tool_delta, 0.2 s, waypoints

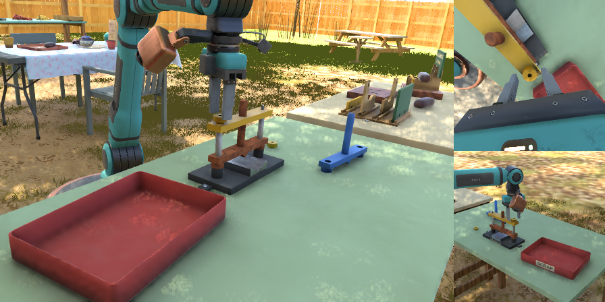R -2 206 799, 0 100 -1, 47 0 -89, 48. Base. Camera 372, 2 35 94, 100 -6 0

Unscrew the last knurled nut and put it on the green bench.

R500501510500500500500 B500500500
